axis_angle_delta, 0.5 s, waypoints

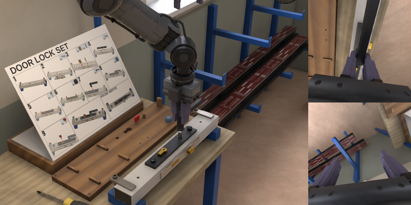R 547 -24 1226, 0 0 -100, 0 100 0, 94. L 172 284 1039, 0 0 -100, -93 -35 0, 20. Base. Camera -653 919 1719, 71 -47 -52, -55 -83 0

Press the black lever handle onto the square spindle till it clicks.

left position: 0.0 0.0 -0.8; rotation: -0.19 0.63 -0.75 0.5; gripper: 0.0
base: 0.0 0.0 0.0
